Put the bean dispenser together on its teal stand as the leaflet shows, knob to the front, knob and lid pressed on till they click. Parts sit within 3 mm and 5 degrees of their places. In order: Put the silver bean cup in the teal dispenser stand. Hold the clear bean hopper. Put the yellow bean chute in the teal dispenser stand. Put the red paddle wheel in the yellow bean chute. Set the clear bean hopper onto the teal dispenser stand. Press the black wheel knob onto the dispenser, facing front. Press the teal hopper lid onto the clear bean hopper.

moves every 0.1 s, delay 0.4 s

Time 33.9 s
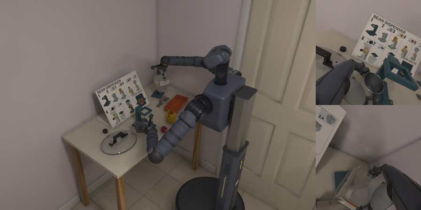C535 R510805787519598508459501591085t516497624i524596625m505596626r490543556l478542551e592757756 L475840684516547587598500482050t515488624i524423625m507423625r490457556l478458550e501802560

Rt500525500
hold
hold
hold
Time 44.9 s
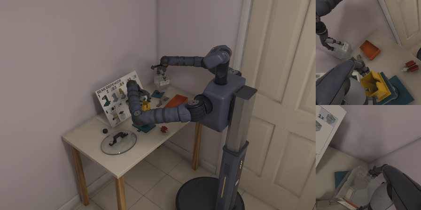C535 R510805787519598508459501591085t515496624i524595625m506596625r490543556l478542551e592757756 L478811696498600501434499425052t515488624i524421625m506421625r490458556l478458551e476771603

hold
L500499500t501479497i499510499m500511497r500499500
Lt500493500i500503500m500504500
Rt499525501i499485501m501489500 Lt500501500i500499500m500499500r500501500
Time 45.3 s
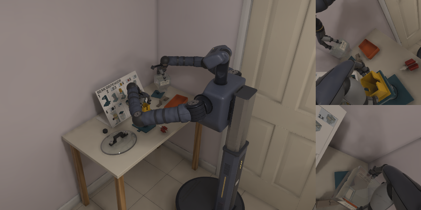C535 R510805787519598508459501591085t515496624i524595625m506596625r490543556l478542551e592757756 L478813696498600501434499425053t515489624i524421625m506421625r490458556l478458551e476772602

Lt500502500i500498500m500498500r500501500
Lt500503500i500497500m500497500
L500498500t500504500i500496500m500496500
Rt502525501i498485501 L500493500t500510500i500489500m500488500r500500503l500502504
L500486500t500508500i500490500r500501503l500501503
L500476499t500505500r500501507l501502506
L501471499t500501500l500500503
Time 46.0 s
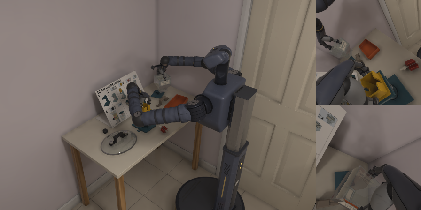C535 R510805787519598508459501591085t514496624i525595625m507596626r490543556l478542551e592757756 L478813696498600501434499425059t515492625i524418625m506418626r490458556l478458551e476772603

L501480499l500500503
L500493500t500499500r500500502l500500502
Lr500500502
Rt503525501m499489499 L500500500r500500502
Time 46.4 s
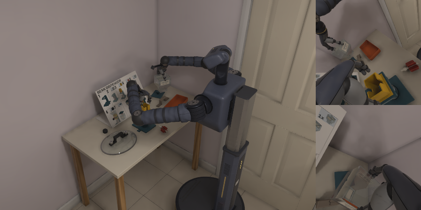C535 R510805787519598508459501591085t515496624i524595625m507596626r490543556l478542551e592757756 L478806696498600501434499425078t515500625i524408625m506407626r490460562l478460556e475768603

L503500499t500497500i500504500m500504500l501501501
L513502494t500489500i500512500m500512500
L524505488i500512500
L533512482500502499500t500490500i500512500m500512500e500508479
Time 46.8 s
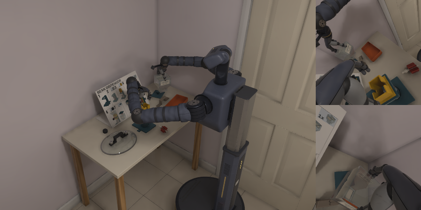C535 R510805787519598508459501591085t515496624i524595625m507596626r490543556l478542551e592757756 L478802696498600501434499425077t515499625i524407625m506407626r490460565l478460558e475767603

L539519479501505498500t500491500i500512500m500512500e501510478
L541523479501506497500t500490500i500512500m500513500
L540525481501506497500t500491500i500512500m500512500
Rt500525501 L536530483500506497500t500490500i500506500m500506500
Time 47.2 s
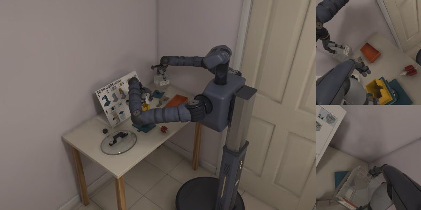C535 R510805787519598508459501591085t516496624i524595625m506596625r490543556l478542551e592757756 L485804692498600501434499425057t515490625i524419625m506418626r490460566l479461559e475769598

L532535484500506497500t500499499i500501499m500502499
L525541488501505498500t501493498i499505499m500505498r500500499
L517545492501503498500t500497500i500501500m500502500r500500501
L509543496500502499500
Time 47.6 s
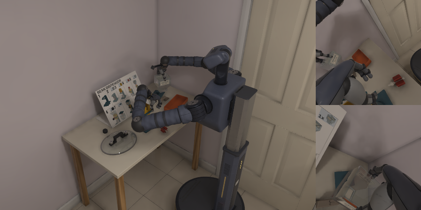C535 R510805787519598508459501591085t516496624i524595625m506596625r490543556l478542551e592757756 L502814684501600502428502431031t515479625i524433626m506433626r490460566l479461559e477776590

L504537499t500498501r500500501
L501522500t501493498i499503499m500503498r500500499
Rt499525501 Lt500498500i499500500m500499500r500500499
Li500499500m500499500
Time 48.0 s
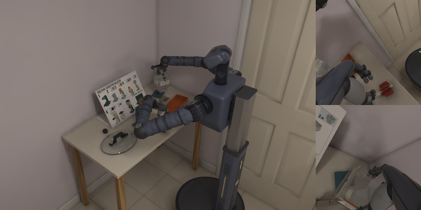C535 R510804787519598508459501591085t516496624i524595625m506596625r490543556l478542551e592757756 L512832680504600503424505436022t515473624i524436625m506436625r490460566l479461559e481785587

hold
hold
L500500500
L501505500t500495500i500504500m500505500e499499500
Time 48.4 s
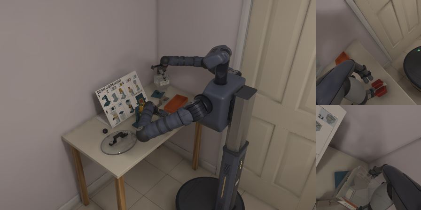C535 R510805787519598508459501591085t515496624i524595625m506596625r490543556l478542551e592757756 L512840680504600503423505436018t516469624i523437625m506437625r490460566l479461559e482788587

L501513500501499500500
L501517500t500495500i500504500m500505500
L501517500t500495500i500504500m500505500
L501513500t500495500i500504500m500505500
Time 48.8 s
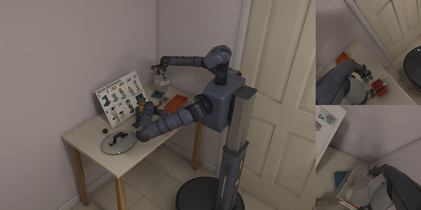C535 R510805787519598508459501591085t515496624i524595625m506596625r490543556l478542551e592757756 L512841680504600503423505436019t515470625i524436625m506436625r490460566l479461559e482787587

Lt500495500i500504500m500505500
Lt500495500i500505500m500505500
Lt500495500i500505500m500505500
Lt499500500i500505500m500500499
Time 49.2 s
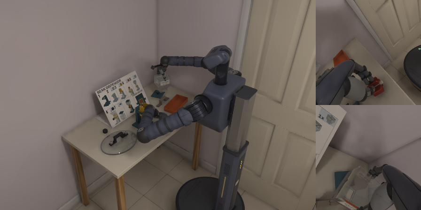C535 R510805787519598508459501591085t515496624i524595625m506596625r490543556l478542551e592757756 L512848680504600503424505435006t515463625i524441625m506443625r490460566l479461559e484790587

Lt500493497i499502499m500502498
Lt501485494i498504497m499505496r500500498l500499498
Lt502478491i498506496m499510495r500500497l500500497
Li498508496l501500497
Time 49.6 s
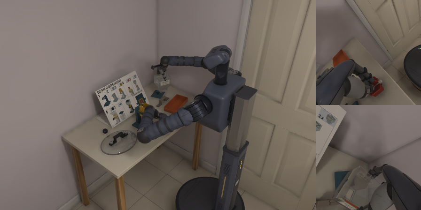C535 R510805787519598508459501591085t515496624i524595625m506596625r490543556l478542551e592757756 L513848680504600504424505435000t515461625i524445626m506447626r490460566l479461559e484790587

Li498509497r500500497l501499498
Lm499510495r500500497l501499498
L500493500500499500500i499509497l500500498
L500482500500497500500r500500497l500500498
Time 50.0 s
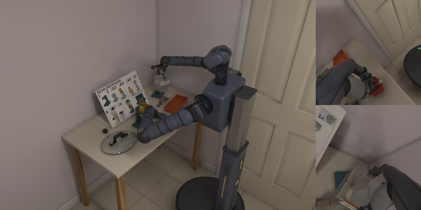C535 R510805787519598508459501591085t515496624i524595625m506596625r490543556l478542551e592757756 L513848680504600503424505435000t515459624i523445625m506446625r490460563l479461557e484790587

L500475500500492501500
Rt502525501i500485501m500489500 L500477500500486501500r500499497l500499498
L500482499500482500500
L500485499501480500500
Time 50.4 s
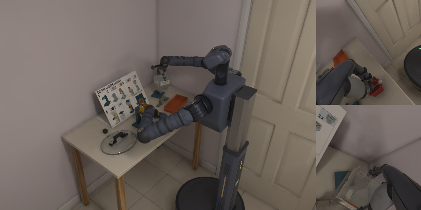C535 R510805787519598508459501591085t515496624i524595625m506596625r490543556l478542551e592757756 L513844680504600503425505434000t515459624i524445625m505447625r491460560l479460554e483789587

L501486500501480500500r499499499l500499499
L500486500500480500500
L500485501500481500500
L499485501501481501500r500499499
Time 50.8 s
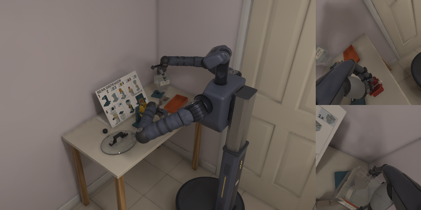C535 R510805787519598508459501591085t515496624i524595625m506596625r490543556l478542551e592757756 L512836680502600505443505418000t515459624i524446625m505447625r491459557l479459552e482786581

L499486501500480501500
L499486501500480500500
L500486501500480500500
L499486502500480500500
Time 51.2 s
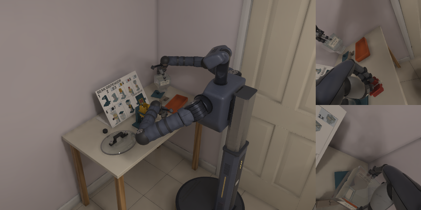C535 R510805787519598508459501591085t515496624i524595625m506596625r490543556l478542551e592757756 L512830680500600506469506405000t515459624i524446625m505447625r490458557l478458551e482786578

L498486502501481501500
L498487502500481501500
L498487503500480500500
L498487503500480500500e501503517
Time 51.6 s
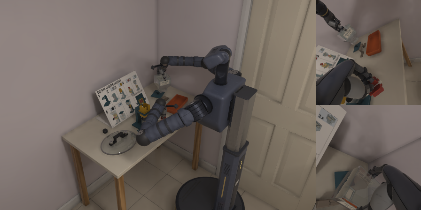C535 R510805787519598508459501591085t515496624i524595625m506596625r490543556l478542551e592757756 L511824681499600506499506400000t515459624i524446625m505447625r490458556l478458551e483788579

L497487503500481501500
L497486504500481501500
L497487504500480501500
L496487504500480501500
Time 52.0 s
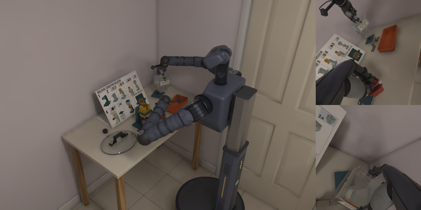C535 R510805787519598508459501591085t515496624i524595625m506596625r490543556l478542551e592757756 L510819682497600506524506403000t515459624i524446625m505447625r490458556l478458551e484790583

L495488505500481501500
L495488505500481500500
L495488505500481500500i498510496m500509496r500499499
L495488506500481501500
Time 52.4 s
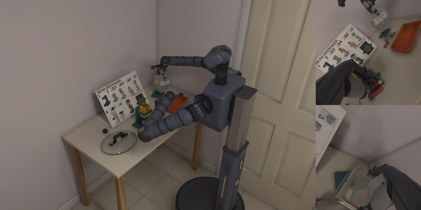C535 R510805787519598508459501591085t515496624i524595625m506596625r490543556l478542551e592757756 L509813683494600505554507416000t515459624i524446625m505447625r490458556l478458551e485792594

L494489506500480501500e503495529
L494490507500481501500e491475526
L494490507500481501500e479447525
L492490507500480500500e478434524
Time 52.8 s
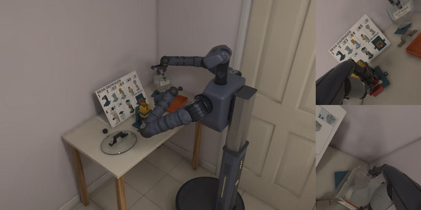C535 R510805787519598508459501591085t515496624i524595625m506596625r490543556l478542551e592757756 L506808686493600503576508435000t515459624i524446625m506447625r490457556l478458551e487793606

L491490506500480500500e485436522
L492490506500480500500e494445522
L492489506500480500500e499453520
L492490506500481500500e504460520
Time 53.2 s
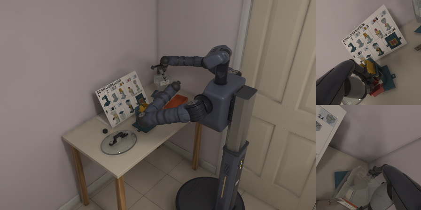C535 R510805787519598508459501591085t515496624i524595625m506596625r490543556l478542551e592757756 L503804689491600501591509460000t515459624i524446625m506446625r490457556l478458551e481775617

L491491506500481500500e505464517
Re500500500 L490491506501480500500e507469516
L490491505501480500500e509474516
L490492505500481500500e509476514
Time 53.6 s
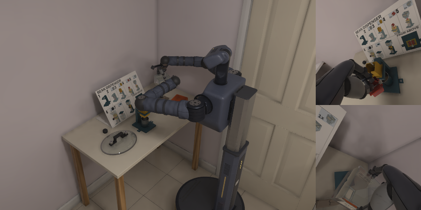C535 R510805787519598508459501591085t515496624i524595625m506596625r490543556l478542551e592757756 L499800691490600499599509488000t515459624i524446625m506446625r490457556l478458551e480754625

L489493504500481501500e510479514
L488493504500481501500e510482513
L488494503500481500500e509485511
L487495502500481500500e508487509
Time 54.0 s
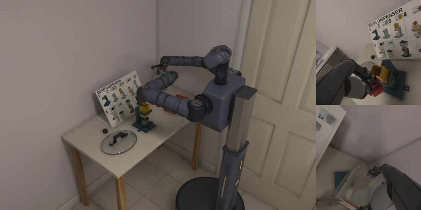C535 R510805787519598508459501591085t515496624i524595625m506596625r490543556l478542551e592757756 L495796694491600497598509518000t515459624i524446625m506446625r490457556l478458551e483742632

L487496501501481500500e508489509
Rt503525501i498485501 L486497501501480501500e508491509
L485498501500480501500e508494509
L484500500500481500500e507495508
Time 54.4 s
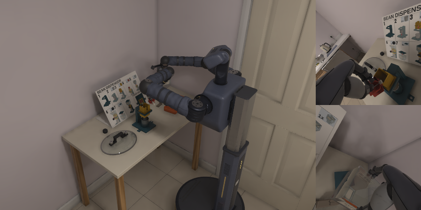C535 R510805787519598508459501591085t515496624i524595625m506596625r490543556l478542551e592757756 L490794695492599494589510545000t515459624i524446625m506446625r490457556l478458551e487735636

L484505500500484500500e506497506
L484512499500490501500e505499506
Rt500525501 L488513499500495501500e503501504
Le501500501
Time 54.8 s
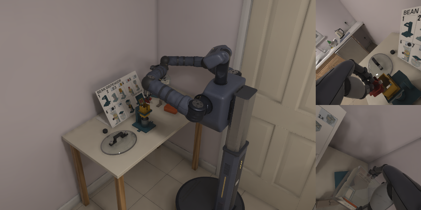C535 R510805787519598508459501591085t517496624i524596625m506596625r490543556l478542551e592757756 L483793695493599493572510569000t515459624i524446625m506446625r490457556l478458551e490732640

hold
Rt499525501 Lt503481492m499510495
L500500500
hold
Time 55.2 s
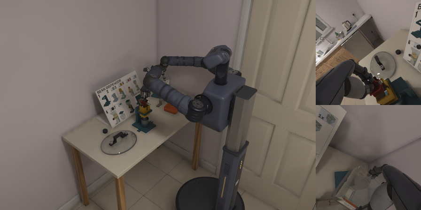C535 R510805787519598508459501591085t517496624i524595625m506596625r490543556l478542551e592757756 L478798695493599492564511576000t515459624i524446625m506446625r490457556l478458551e491732642

hold
L501503500498502499500
L501506500496504499500
L501510500496504499500
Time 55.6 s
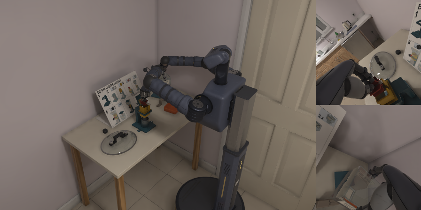C535 R510805787519598508459501591085t516496624i524595625m506596626r490543556l478542551e592757756 L478798695493599492564511576000t515459624i524446625m506447625r490457556l478458551e491732642

L500513500
L500514500
L500514499
L500516499
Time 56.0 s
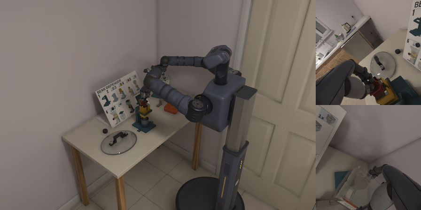C535 R510805787519598508459501591085t516496624i524595625m506596626r490543556l478542551e592757756 L478800695494599488568513573000t515459624i524446625m506447625r490457556l478458551e492734643

L500518499
Rt499525501i500485501 L500516500
L500512500e502504503
L500506499
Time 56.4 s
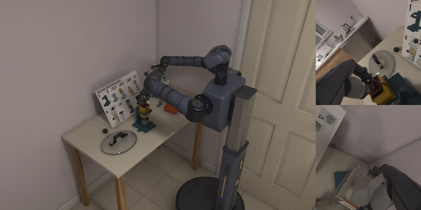C535 R510805787519598508459501591085t516496624i524595625m506596626r490543556l478542551e592757756 L478806695494599488568513572000t515459624i524446625m506447625r490457556l478458551e492737644

hold
hold
L500501500
hold
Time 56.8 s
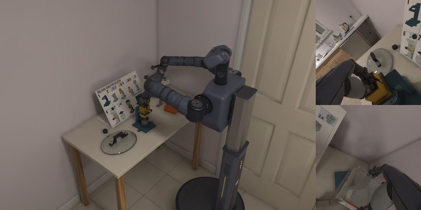C535 R510805787519598508459501591085t514496624i524595625m506596626r490543556l478542551e592757756 L478812695494599488568513572000t515459624i524446625m506447625r490457556l478458551e493740645

Lt502485495i498508497m500507497
L500500500t501495499i499503499m500503499
Rt502525501 Lt500501500i500499500m500499500
Lt500502500i500498500m500498500
L500500499t500503500i500496500m500496500
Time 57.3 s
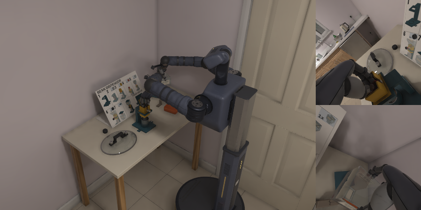C535 R510804787519598508459501591085t514496624i524595625m506596626r490543556l478542551e592757756 L478812695494599488568513572000t515459624i524446625m506447625r490457556l478458551e493740645

Lt500503500i500495500m500495500
L500499499t500505499m500493500r500502504l500501502
L500495499t500506499m500491501l500502505
L500489500t500506499m501491501r500502507l500501504
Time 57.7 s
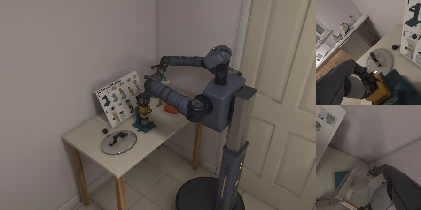C535 R510805787519598508459501591085t515496624i524595625m506596626r490543556l478542551e592757756 L478812695494599488568513572002t515462625i524445625m506446625r490457556l478458551e493740645

L500479500t500504500m501497500
R500498498 L498473499t500500501m500501500r500500504l500500502
R496490486500499500500 L487478496500504500500m500503500r500500502
R490482473500497500500 L475490493500509499500r500500502l500500502
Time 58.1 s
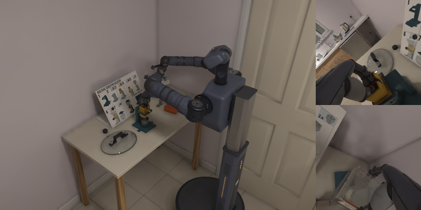C535 R510805787519598508459501591085t515496624i524595625m506596626r490543556l478542551e592757756 L478810695494599488568513572012t515467624i524440625m506439625r490459559l478460554e492739645

R486475463501495500500 L466501491501514499500r500500502
R484473458501493500500 L463509490501518498500l501500502e485495477
R484472456500493500500 L462512490501520498500e485495476
R485473456500493499500 L463513491501520498500e485499475
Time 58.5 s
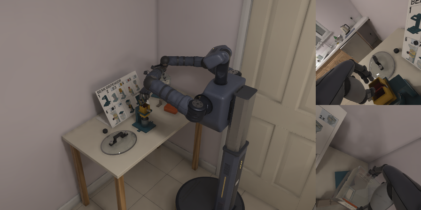C535 R509802783519598508458501591085t515496624i524595625m506596626r490543556l478542551e591756755 L475801695494599488571513569014t515468625i524440625m506439625r490460564l478460557e490734641

R485474456500493499500 L464514491501520499500l500501501
R484476455500492500500e480487490 L463514491501520499500
R483477454500492500500t503525501i498485501e481487488 L462514491502519498500
R484480453500493500500e478489485 L463515490502519498500
